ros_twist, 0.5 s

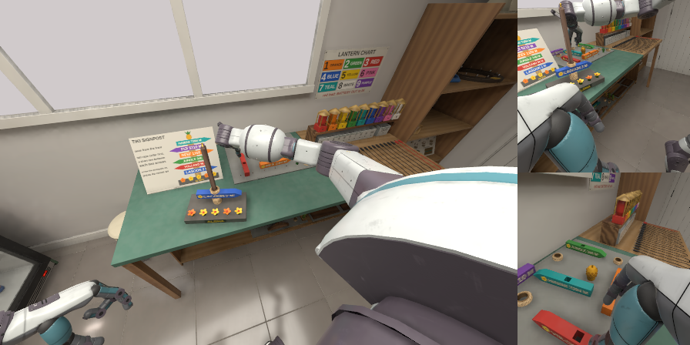R 766 -488 152, 36 -11 -93, -28 -96 1, 34, tips 21 20 153, 22 96 155, 8 54 93. L 389 198 189, -44 -23 -87, -47 88 1, 35, tips 21 -20 153, 21 -96 154, 9 -55 93. Base. Head -39 44. Camera 119 -52 751, 56 -45 -70, -63 -77 0

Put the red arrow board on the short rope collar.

right_twist: {linear: {x: -0.002, y: 0.001, z: -0.125}, angular: {x: 0.01, y: 0.01, z: -0.25}}
right_gripper: {position: 0.034}
right_thumb: {thumb_x: 0.000, thumb_y: 0.000, thumb_z: 0.000}
right_index: {index_x: 0.000, index_y: 0.000, index_z: 0.000}
right_middle: {middle_x: 0.000, middle_y: 0.000, middle_z: 0.000}
left_twist: {linear: {x: 0.000, y: 0.000, z: 0.000}, angular: {x: 0.00, y: 0.00, z: 0.00}}
left_gripper: {position: 0.035}
left_thumb: {thumb_x: 0.000, thumb_y: 0.000, thumb_z: 0.000}
left_index: {index_x: 0.000, index_y: 0.000, index_z: 0.000}
left_middle: {middle_x: 0.000, middle_y: 0.000, middle_z: 0.000}
cmd_vel: {linear: {x: 0.000, y: 0.000}, angular: {z: 0.000}}
head: {pan: 0.00, tilt: 0.00}
